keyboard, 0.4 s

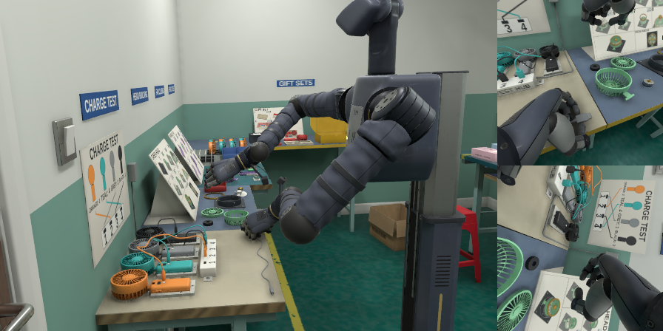R -153 380 1425, -65 57 50, -61 0 -79, 7, tips 17 31 106, 18 63 108, 6 43 74, -10 40 66, -21 39 59. L 12 524 1310, -3 85 53, 100 0 7, 11, tips 18 -28 106, 18 -65 108, 7 -44 74, -10 -40 66, -21 -39 60. Base. Camera 521, -1 21 98, 100 3 0

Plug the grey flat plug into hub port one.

L> f2 x7 thumb 0 -5 0 index 0 5 0
